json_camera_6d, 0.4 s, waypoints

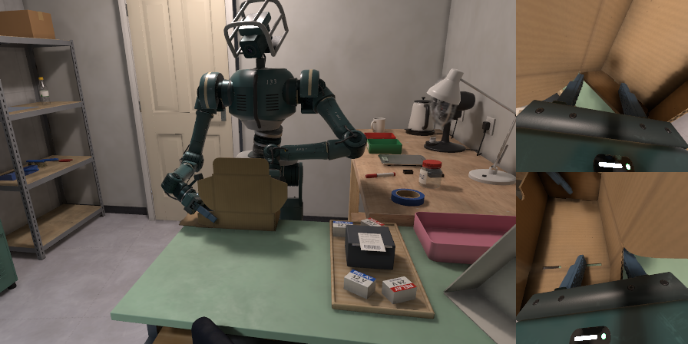R -147 161 1212, 80 58 -18, -19 -5 -98, 61. L 52 125 1197, 0 92 -39, -2 39 92, 64. Base. Camera 1393, -3 -95 -31
{"right": {"position": [-0.147, 0.161, 1.212], "rotation": [0.577, -0.814, -0.068, -0.187, -0.050, -0.981], "gripper": 0.061}, "left": {"position": [0.052, 0.125, 1.197], "rotation": [-1.000, -0.009, -0.017, -0.019, 0.388, 0.922], "gripper": 0.064}, "base": [0.000, 0.000, 0.000]}

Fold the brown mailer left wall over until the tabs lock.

{"right": {"position": [-0.149, 0.169, 1.216], "rotation": [0.594, -0.801, -0.074, -0.186, -0.046, -0.982], "gripper": 0.061}, "left": {"position": [0.052, 0.148, 1.204], "rotation": [-0.998, 0.025, 0.059, 0.064, 0.382, 0.922], "gripper": 0.064}, "base": [0.000, -0.001, 0.000]}
